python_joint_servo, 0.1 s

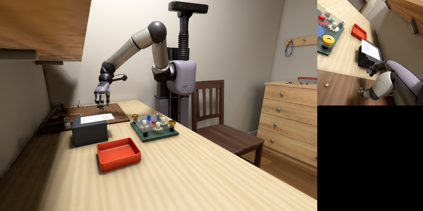R joints 133 13 -86 126 -81 69 62, 222 -500 869, 0 0 -100, 88 -48 0, 41, tips 12 12 105, 20 66 105, 6 66 105, -8 33 55. Torso joints 644. Base. Camera 945 -478 1043, -92 32 -25, 33 95 0
arm.servo_j([2.314, 0.232, -1.501, 2.192, -1.406, 1.207, 1.080])
arm.gripper.move(0.041)
arm.move_thumb(0.012, 0.012, 0.105)
arm.move_index(0.020, 0.066, 0.105)
arm.move_middle(0.006, 0.066, 0.105)
arm.move_ring(-0.008, 0.033, 0.055)
torso.move(0.644)
base.move(0.000, 0.000, 0.000)

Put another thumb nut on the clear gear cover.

arm.servo_j([2.307, 0.424, -1.556, 2.047, -1.368, 1.163, 1.154])
arm.move_ring(-0.008, 0.033, 0.056)
